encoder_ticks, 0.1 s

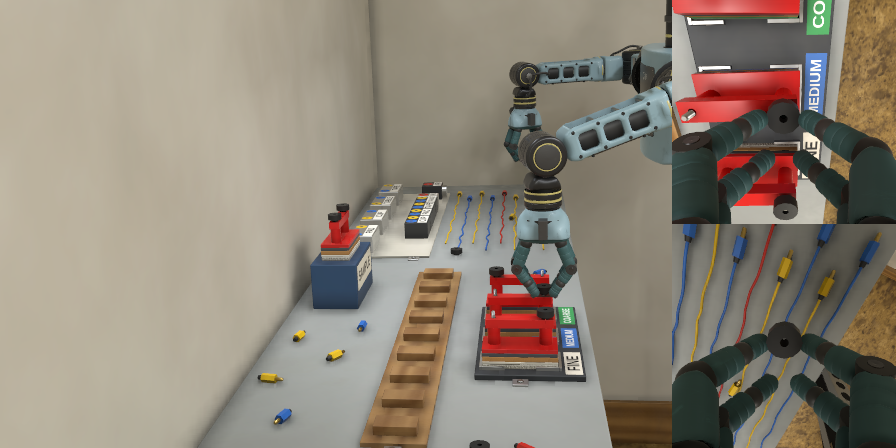R joints 112 96 -113 112 -93 90 -6, 371 -453 133, 0 0 -100, -92 -39 0, 22, tips 19 -19 131, 19 20 131, -19 13 129, -19 -13 130. L joints 26 103 -45 88 -77 72 166, 349 594 107, 0 0 -100, -100 3 0, 22, tips 19 19 131, 19 -20 131, -19 -15 130, -19 16 130. Torso joints 739. Base. Camera 383 2104 596, 19 -95 -24, -98 -18 -6
3320,3145,766,3327,991,3069,1976,22,19,-19,131,19,20,131,-19,13,129,-19,-13,130,2340,3223,1535,3049,1176,2869,3939,22,19,19,131,19,-20,131,-19,-15,130,-19,16,130,739,0,0,2048

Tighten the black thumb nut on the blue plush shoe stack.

3320,3145,766,3327,991,3069,1976,6,19,-14,130,19,13,129,-19,13,129,-19,-13,130,2345,3208,1542,3043,1163,2874,3749,5,19,6,126,19,0,123,-19,1,123,-19,1,123,739,0,0,2048
